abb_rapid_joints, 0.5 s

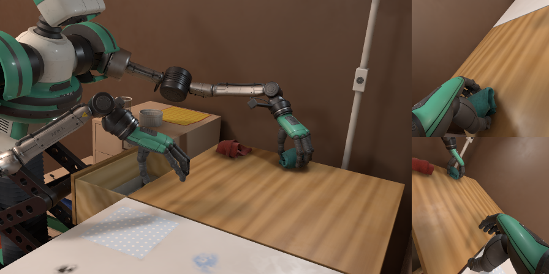R joints 42 49 -27 133 38 -74 31, 523 -136 248, 19 8 -98, 91 36 21, 70, tips 15 4 124, 21 89 125, 4 90 125, -12 90 121, -28 92 108. L joints 82 25 -37 41 70 -62 -40, 770 245 196, 9 -6 -99, -79 61 -11, 56, tips 15 -13 124, 21 -83 125, 4 -85 125, -12 -83 122, -27 -83 111. Torso joints 121. Base. Camera 892 -984 670, -29 90 -33, 94 33 7
T_ROB_R: MoveAbsJ [42.2,49.2,-27.4,132.8,38.1,-74.2,31.2], vmax, fine, tool0;
T_ROB_R: g_MoveTo 70.5;
T_ROB_R: Set_thumb [14.9,4.1,124.2];
T_ROB_R: Set_index [21.3,89.5,125.3];
T_ROB_R: Set_middle [3.5,89.6,125.1];
T_ROB_R: Set_ring [-12.2,89.9,121.4];
T_ROB_R: Set_little [-27.5,91.9,108.3];
T_ROB_L: MoveAbsJ [82.3,24.6,-36.6,41.3,69.7,-62.1,-40.3], vmax, fine, tool0;
T_ROB_L: g_MoveTo 56.1;
T_ROB_L: Set_thumb [15.1,-13.1,123.9];
T_ROB_L: Set_index [20.6,-83.4,125.4];
T_ROB_L: Set_middle [3.9,-85.0,124.7];
T_ROB_L: Set_ring [-12.5,-83.1,121.9];
T_ROB_L: Set_little [-26.6,-83.0,110.9];
Set_torso [121.3];
Set_base [0.0,0.0,0.0];

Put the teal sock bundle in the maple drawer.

T_ROB_R: MoveAbsJ [42.3,49.1,-27.4,132.7,38.2,-74.3,31.1], vmax, fine, tool0;
T_ROB_R: Set_thumb [15.0,4.0,124.2];
T_ROB_R: Set_index [21.3,89.7,125.2];
T_ROB_R: Set_middle [3.6,89.8,125.1];
T_ROB_R: Set_ring [-12.0,90.2,121.4];
T_ROB_R: Set_little [-27.2,91.0,108.6];
T_ROB_L: MoveAbsJ [82.2,24.3,-36.4,40.8,69.9,-61.5,-40.8], vmax, fine, tool0;
T_ROB_L: g_MoveTo 32.7;
T_ROB_L: Set_thumb [15.4,-26.8,123.1];
T_ROB_L: Set_index [20.7,-74.0,125.5];
T_ROB_L: Set_middle [3.9,-75.3,124.8];
T_ROB_L: Set_ring [-12.4,-73.5,121.9];
T_ROB_L: Set_little [-27.3,-76.5,109.2];
Set_base [-0.1,0.0,0.0];
